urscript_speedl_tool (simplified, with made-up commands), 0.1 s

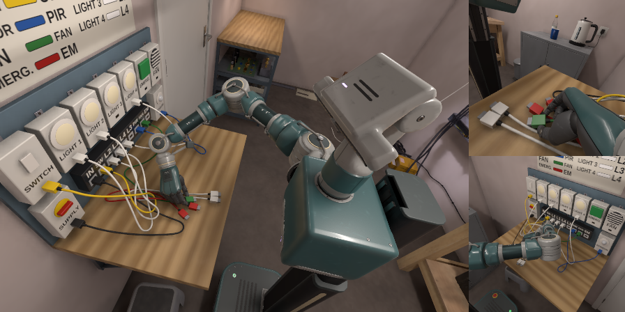R -73 713 460, 43 90 -4, 6 -8 -99, 11, tips 15 29 125, 15 66 126, 7 44 75, -10 40 66, -21 39 59. Base. Camera 738, 11 71 70, 99 -15 0

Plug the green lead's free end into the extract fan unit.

speedl(in_tool([0.000, 0.000, 0.000, 0.00, 0.00, 0.00]), a=5)
rq_move(255)
set_thumb([0.006, 0.028, -0.014])
set_index([0.004, -0.020, -0.012])
set_middle([0.000, 0.000, -0.010])
set_ring([0.000, 0.000, 0.000])
set_little([0.000, 0.000, 0.000])
set_base([0.000, 0.000, 0.00])
